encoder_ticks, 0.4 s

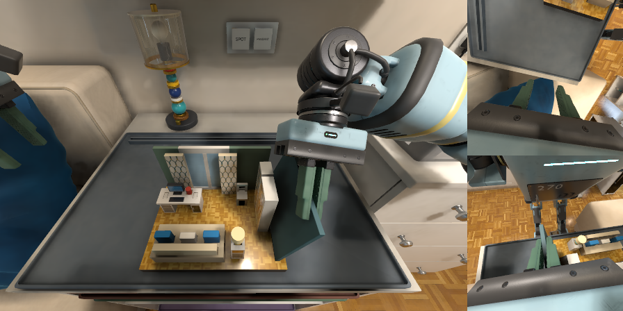R joints 120 33 -72 107 -40 106 -97, 340 -109 164, -70 13 -70, 0 98 19, 8. L joints -22 112 81 112 -69 106 -43, 431 357 197, 1 0 -100, -100 -1 -1, 45. Torso joints 319. Base. Head 0 45. Camera 223 0 392, 71 0 -71, 0 -100 0
3419,2424,1233,3260,1596,3251,945,8,1795,3328,2970,3317,1264,3258,1555,45,319,0,0,2048,2048,2561

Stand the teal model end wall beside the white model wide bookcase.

3457,2352,1179,3213,1603,3274,1012,5,1794,3327,2969,3318,1263,3257,1555,45,320,0,0,2048,2048,2561
